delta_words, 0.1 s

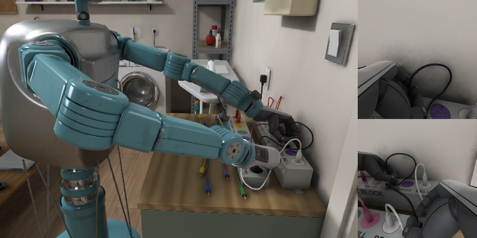R 221 385 631, 12 71 69, 99 -1 -16, 0, tips 24 34 108, 19 54 106, 7 44 65. L 335 362 709, 30 71 -64, -91 1 -41, 0, tips 19 -41 106, 19 -50 107, 6 -45 64. Base. Camera 436, 0 37 93, 100 0 0

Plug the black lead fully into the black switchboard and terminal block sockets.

R left 1 down 3 tipaway 0 open 7t495496499i499510502m500499505 L left 1 up 3 away 4 tipaway 0 open 6t499511502i498487501m500501506 B500500500
